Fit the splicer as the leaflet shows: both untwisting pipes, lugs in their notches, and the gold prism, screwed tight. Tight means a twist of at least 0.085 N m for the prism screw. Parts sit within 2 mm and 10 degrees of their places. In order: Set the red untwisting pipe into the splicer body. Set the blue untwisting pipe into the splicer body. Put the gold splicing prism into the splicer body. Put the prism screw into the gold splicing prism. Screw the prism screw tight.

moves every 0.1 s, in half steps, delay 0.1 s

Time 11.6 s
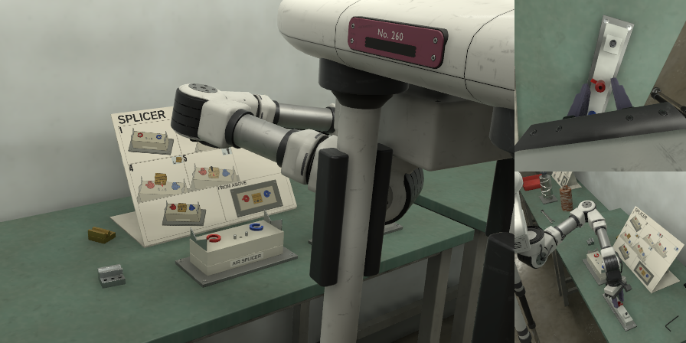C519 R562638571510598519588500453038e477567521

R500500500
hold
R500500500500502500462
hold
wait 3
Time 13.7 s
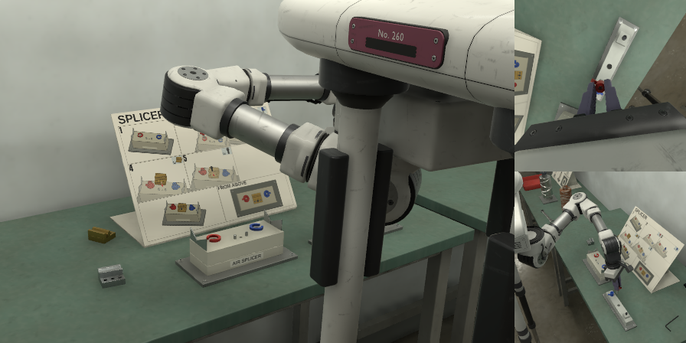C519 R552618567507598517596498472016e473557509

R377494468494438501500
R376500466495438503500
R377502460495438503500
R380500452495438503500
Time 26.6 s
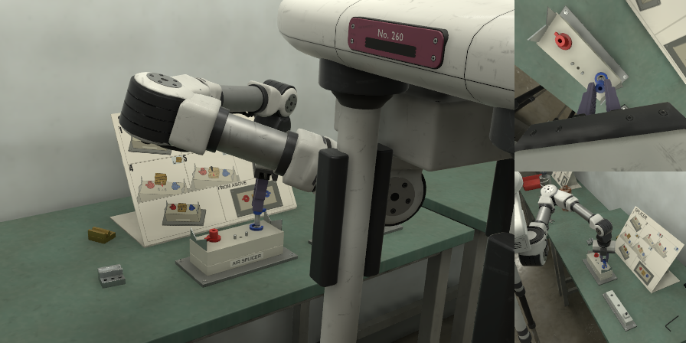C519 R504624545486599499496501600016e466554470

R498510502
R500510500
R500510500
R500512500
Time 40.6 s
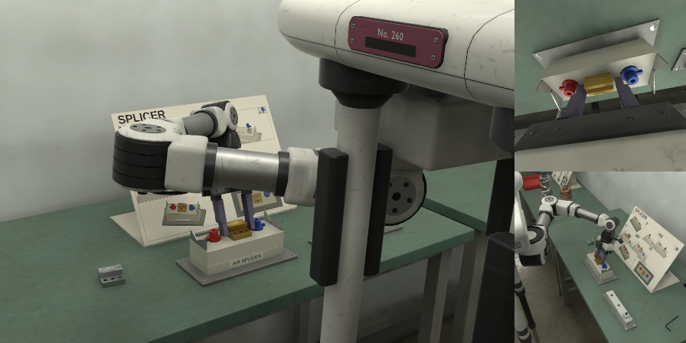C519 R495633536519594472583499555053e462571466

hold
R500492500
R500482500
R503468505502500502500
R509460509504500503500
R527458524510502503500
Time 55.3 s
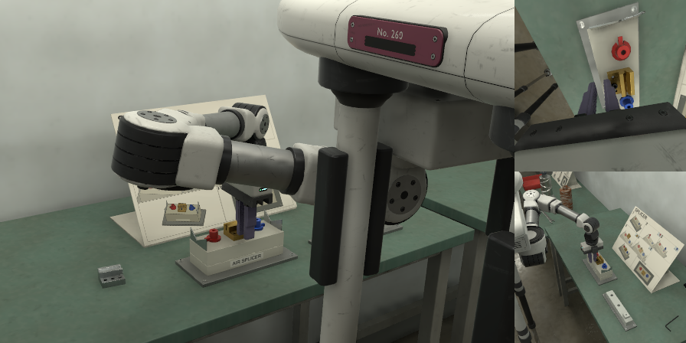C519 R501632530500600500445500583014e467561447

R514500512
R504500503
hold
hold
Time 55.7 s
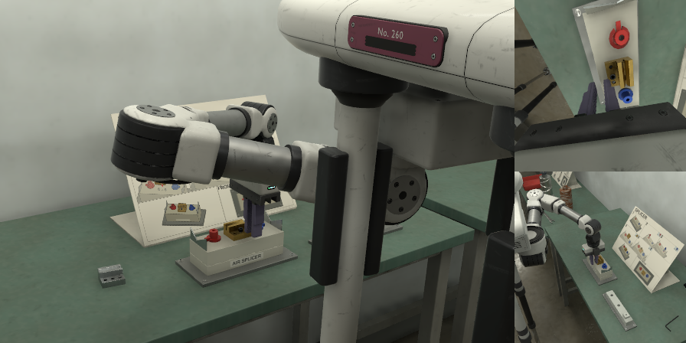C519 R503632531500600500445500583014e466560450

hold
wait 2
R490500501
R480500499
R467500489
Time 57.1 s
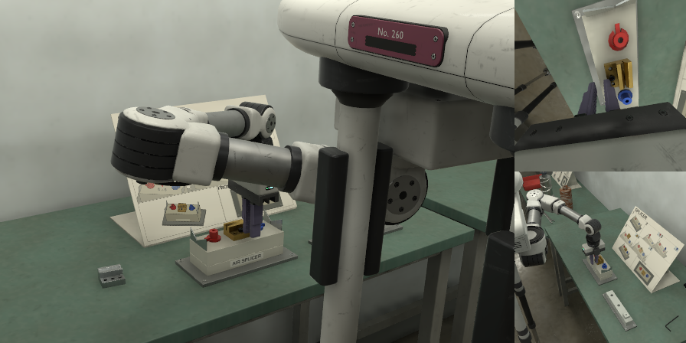C519 R502632531500600500445500584013e466561449

R459500480
R478500485
R510498497
R533498511
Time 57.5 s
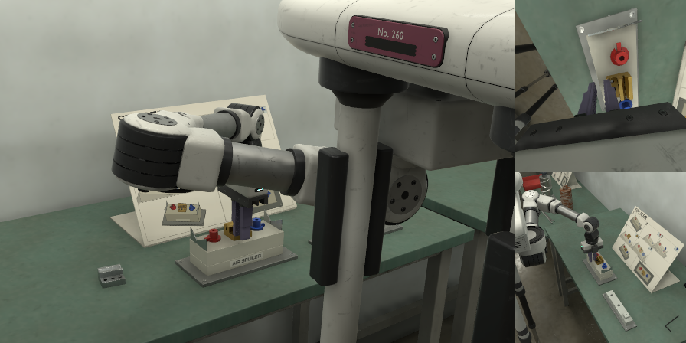C519 R498632528500600500445500583014e468561445

R531500521
R510500518
R487500506
R468500487
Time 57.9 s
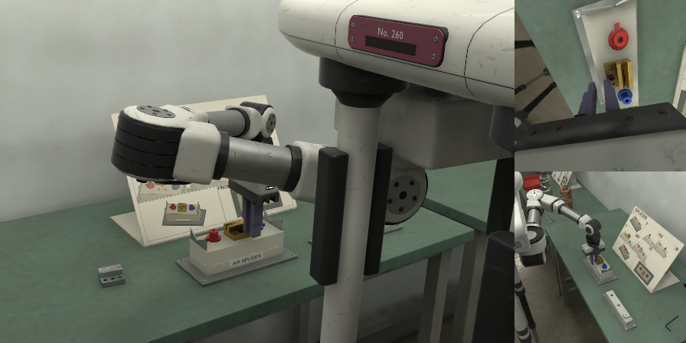C519 R502632531500600500445500584014e467561449

R457500477
R478500485e506508473
R508500497
R521500511
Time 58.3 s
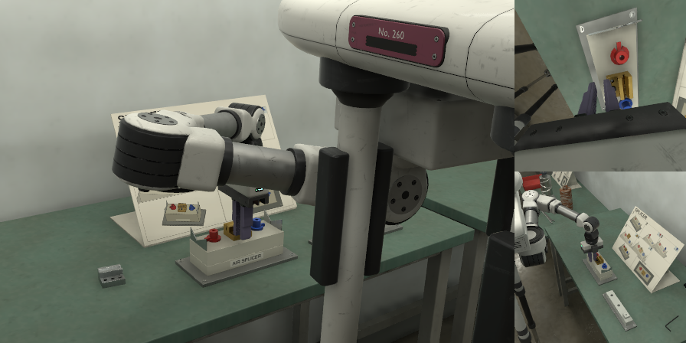C519 R498632528500600500445500583014e468562445

R512500518
R497500520
R489500519
R481500517
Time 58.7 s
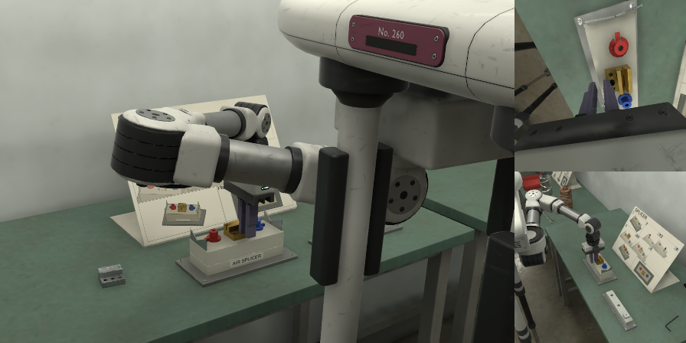C519 R500632530501600499445502583012e466561449

R474500514
R470500510
R467502507
R465502507
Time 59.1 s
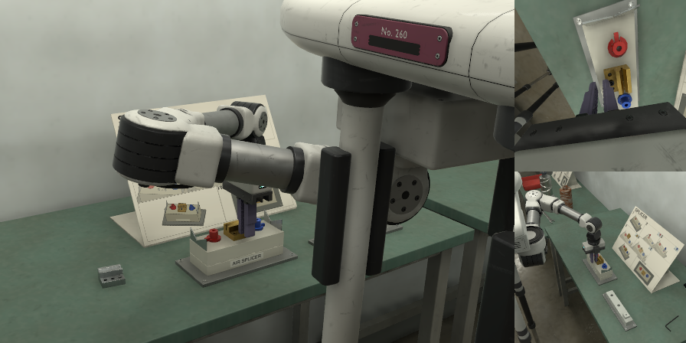C519 R500632530503600498446503584011e467562448

R463502505
hold
hold
hold
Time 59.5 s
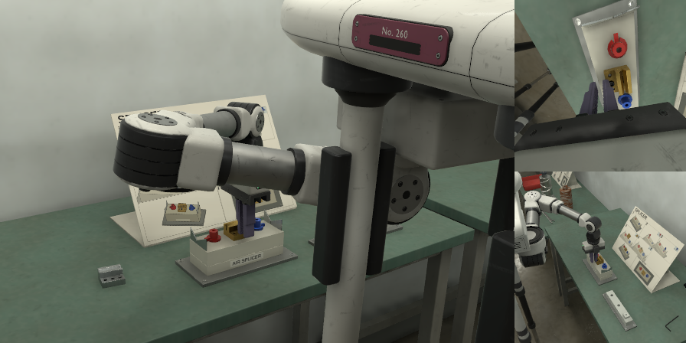C519 R499632530505600499447503585011e467563446

hold
R467502501
R470500496
R475494488
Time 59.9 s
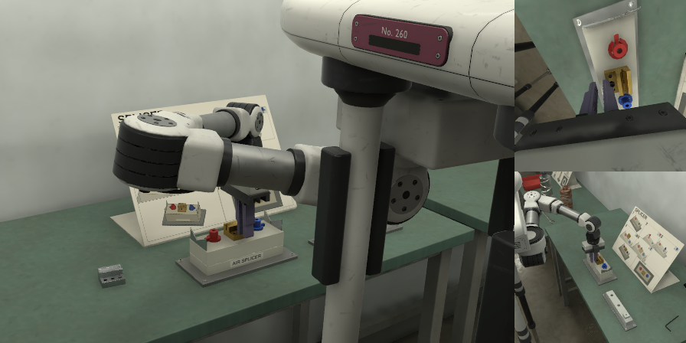C519 R499632529504600499447503585012e467563446

R484484486
R492462487503496508500
R503444490505498509500
R502422498512498514500
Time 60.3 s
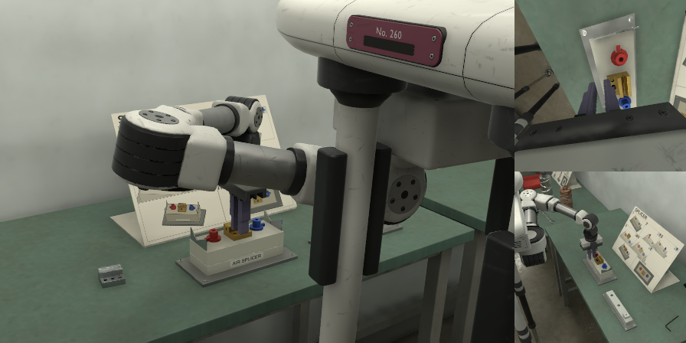C519 R497625527499600501445498583014e470558441

R495408503519500519500e528464464
R493400505525500524500e530470458
R493402507526500526500e528476458
R495422505523500522500
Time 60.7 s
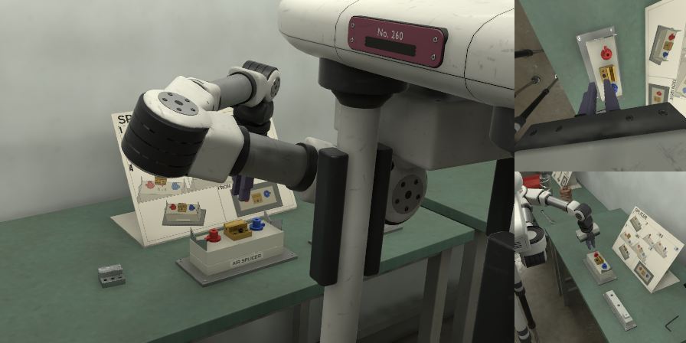C519 R496606528483597517447477581014e476552433

R497448504516500514500
R498476502507500507500
hold
hold
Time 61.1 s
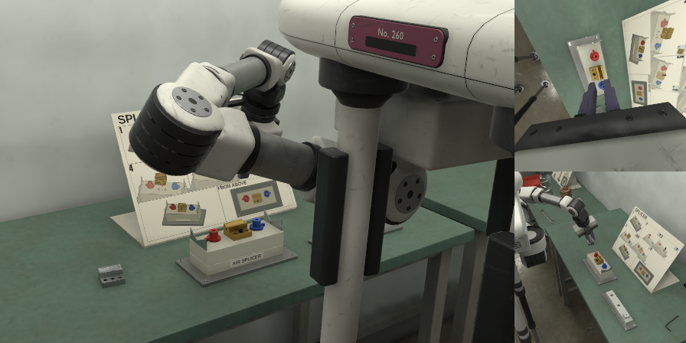C519 R495599528477594524449467579014e478550430

hold
R500500500500500500540
hold
hold
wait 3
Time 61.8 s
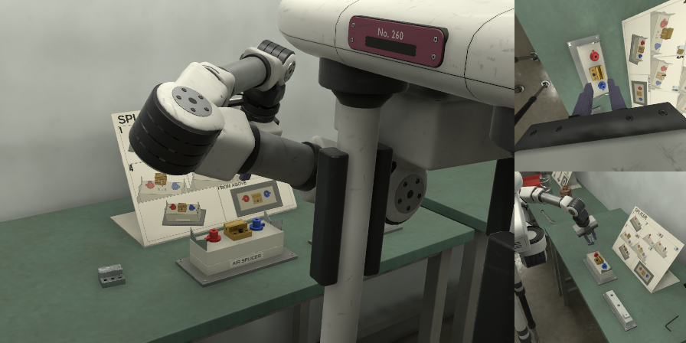C519 R495599528477594524449467579042e478550430

hold
hold
hold
hold
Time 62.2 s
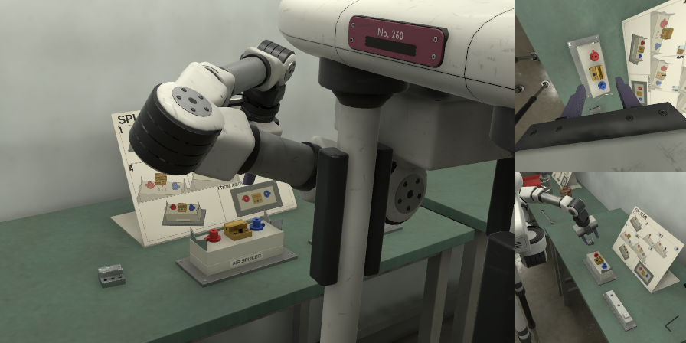C519 R495599528477594524449467579054e478550430

hold
hold
hold
hold
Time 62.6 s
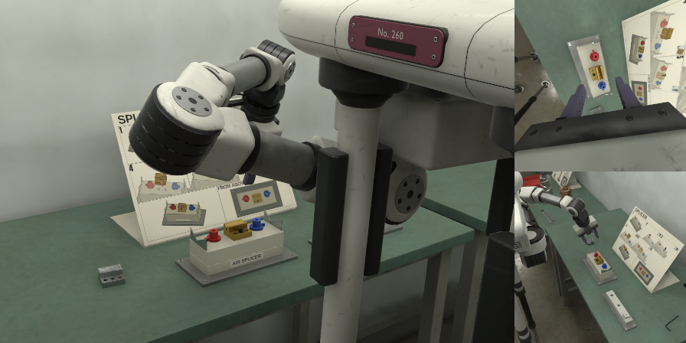C519 R495599528477594524449467579054e478550430

hold
hold
hold
hold
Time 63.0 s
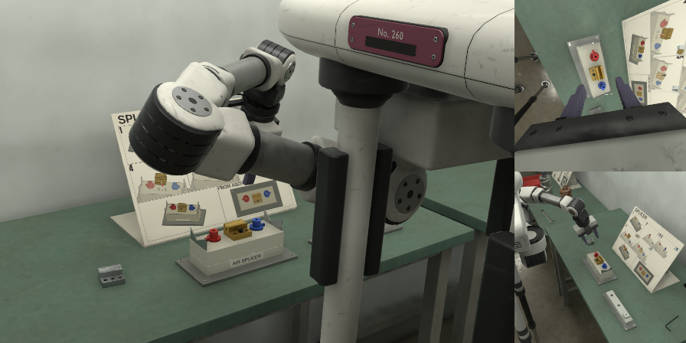C519 R495599528477594524449467579054e478550430

done
